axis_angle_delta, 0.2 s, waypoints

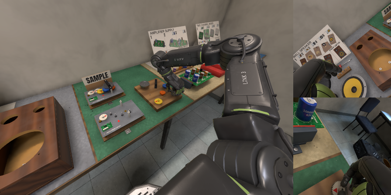R 402 -440 28, 1 0 -100, -84 -54 0, 0, tips 17 35 105, 18 57 108, 7 43 71, -10 40 63, -21 39 57. L 248 345 354, 0 0 -100, -100 0 0, 96, tips 15 12 123, 21 -106 124, 4 -106 125, -13 -107 122, -28 -104 102. Base. Head -33 42. Camera 89 -46 433, 62 -40 -67, -54 -84 0

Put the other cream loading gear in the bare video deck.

right position: 0.1 0.0 0.1; gripper: 0.0; thumb: 0.1 0.5 -0.2; index: 0.2 -0.7 -0.4; middle: 0.0 0.0 -0.3; ring: 0.0 0.0 -0.2; little: 0.1 0.0 -0.2
left position: 0.0 0.0 0.0
base: 0.0 0.0 0.0
head: 0.2 0.0
